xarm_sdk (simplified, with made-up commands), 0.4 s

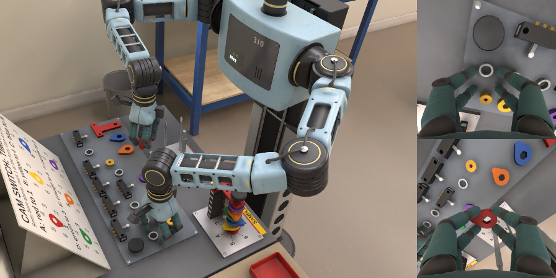R 405 -69 104, 1 0 -100, -77 -63 -1, 18, tips 19 -17 130, 19 17 130, -19 18 130, -19 -18 130. L 501 162 20, 0 0 -100, 17 -98 0, 33, tips 19 24 131, 19 -25 131, -19 -25 131, -19 24 131. Camera 853 699 887, -50 -56 -65, -79 60 9
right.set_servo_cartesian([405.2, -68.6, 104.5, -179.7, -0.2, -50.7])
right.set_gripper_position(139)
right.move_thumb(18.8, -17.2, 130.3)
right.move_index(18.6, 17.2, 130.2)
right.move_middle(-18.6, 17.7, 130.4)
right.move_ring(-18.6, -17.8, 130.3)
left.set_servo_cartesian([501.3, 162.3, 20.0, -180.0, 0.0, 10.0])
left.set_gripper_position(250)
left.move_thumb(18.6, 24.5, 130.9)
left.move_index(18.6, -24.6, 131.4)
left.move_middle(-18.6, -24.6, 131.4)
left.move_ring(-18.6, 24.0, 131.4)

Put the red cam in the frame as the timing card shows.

right.set_servo_cartesian([384.5, -51.9, 150.8, -179.8, -0.3, 0.0])
right.set_gripper_position(29)
right.move_thumb(18.7, -14.8, 129.5)
right.move_index(18.6, 13.2, 128.8)
right.move_middle(-18.6, 12.7, 128.8)
right.move_ring(-18.6, -13.0, 128.7)
left.set_servo_cartesian([501.2, 163.3, 16.9, -180.1, 0.0, 10.0])
left.set_gripper_position(256)
left.move_thumb(18.6, 24.0, 131.3)
left.move_index(18.6, -25.3, 132.0)
left.move_middle(-18.6, -26.2, 132.0)
left.move_ring(-18.6, 24.3, 131.5)
